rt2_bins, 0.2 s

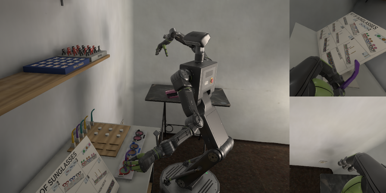R 479 -177 453, 0 0 -100, 100 0 0, 96, tips 15 -12 123, 21 106 124, 4 106 125, -13 107 122, -28 104 102. L -47 820 91, 81 49 -32, 51 -86 0, 0, tips 15 -39 124, 24 -52 125, 6 -53 125, -10 -43 56, -22 -41 51. Base. Camera -700 1477 782, 60 -72 -34, -77 -64 1

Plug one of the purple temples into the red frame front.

0 128 128 128 128 128 128 0 128 128 128 128 128 128 128 128 128 128 128 128 128 128 128 128 128 128 128 128 128 253 128 128 128 128 128 128 128 128 128 128 128 128 128 128 128 128 128 128
